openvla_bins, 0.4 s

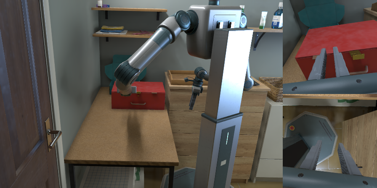R 356 89 1777, -17 90 41, 16 -38 91, 44. L -99 -38 1812, -1 -6 100, 100 2 1, 19. Base. Camera 1548, 2 -94 -34

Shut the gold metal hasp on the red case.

128 128 128 128 128 128 88 166 128 130 129 128 128 16 128 128 128
